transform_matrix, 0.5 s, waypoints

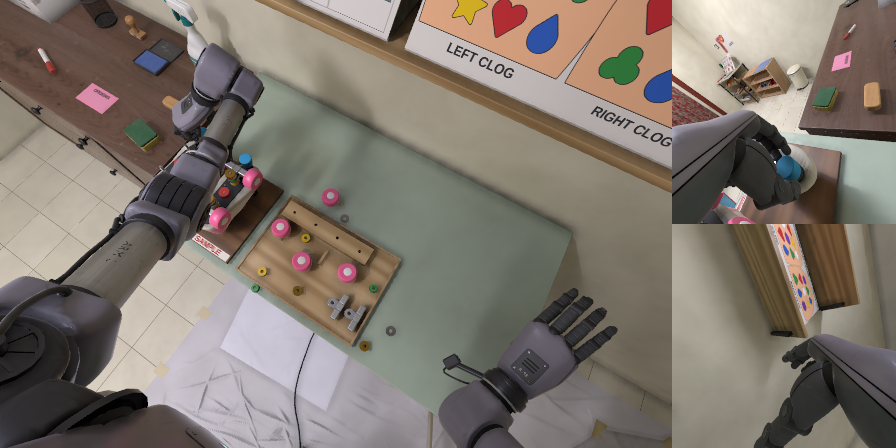R 445 -255 299, 75 -49 -44, 57 16 80, 96, tips 15 -12 123, 26 105 124, 5 106 125, -16 106 122, -40 102 103. L 465 607 164, 1 0 -100, 72 -70 1, 36, tips 15 -21 124, 23 -72 126, 5 -72 125, -11 -40 66, -27 -38 59. Base. Head 33 69. Camera 207 30 869, 30 20 -93, 54 -84 0
right matrix: 0.323 0.574 0.752 0.445 0.858 0.159 -0.489 -0.255 -0.400 0.803 -0.441 0.299; gripper: 0.096; thumb: 0.015 -0.012 0.123; index: 0.026 0.105 0.124; middle: 0.005 0.106 0.125; ring: -0.016 0.106 0.122; little: -0.040 0.102 0.103
left matrix: 0.698 0.716 0.012 0.465 0.716 -0.698 -0.002 0.607 0.007 0.009 -1.000 0.164; gripper: 0.036; thumb: 0.015 -0.021 0.124; index: 0.023 -0.072 0.126; middle: 0.005 -0.072 0.125; ring: -0.011 -0.040 0.066; little: -0.027 -0.038 0.059
base: 0.000 0.000 0.000
head: 0.575 1.201

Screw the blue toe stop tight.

right matrix: 0.321 0.575 0.752 0.444 0.858 0.159 -0.488 -0.255 -0.401 0.802 -0.443 0.299
left matrix: 0.689 0.725 0.004 0.463 0.725 -0.689 0.000 0.606 0.003 0.004 -1.000 0.162; gripper: 0.033; thumb: 0.015 -0.022 0.124; index: 0.023 -0.068 0.125; middle: 0.005 -0.070 0.125; ring: -0.012 -0.040 0.065
head: 0.572 1.200
